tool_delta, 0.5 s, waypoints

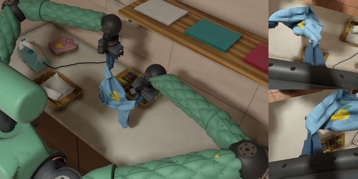R 97 1005 1013, -27 94 21, -73 -35 59, 3. L -34 897 1119, 1 100 -1, -78 2 63, 4. Base. Camera 1340, 6 68 73, 100 -8 0

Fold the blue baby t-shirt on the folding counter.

R499464502491500500497 L499467483498500500501 B500500500
